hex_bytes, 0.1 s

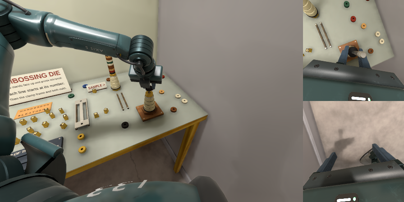R 324 955 -276, -3 98 -19, -83 -13 -54, 110. L -11 298 427, 8 86 50, 99 0 -15, 29. Base. Head 21 42. Camera 1275, 0 67 74, 100 0 0

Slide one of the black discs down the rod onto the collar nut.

8008008008008008000007E2800832800800800D28800800800800800
